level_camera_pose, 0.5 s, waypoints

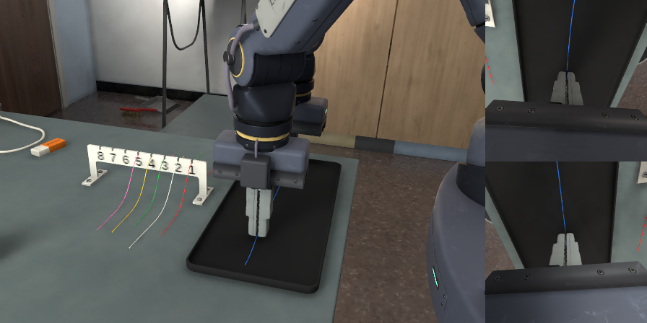R 76 342 694, 0 100 0, -95 0 32, 2. L 29 342 527, 0 100 0, 97 0 -24, 2. Base. Camera 1215, 1 43 90, 100 -2 0
R519586424500600500405500532002 L507586382500600500597500476002 B500500500

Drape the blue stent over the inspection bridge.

R504569428500600500405500532006 L492569385500600500597500476006 B500501500
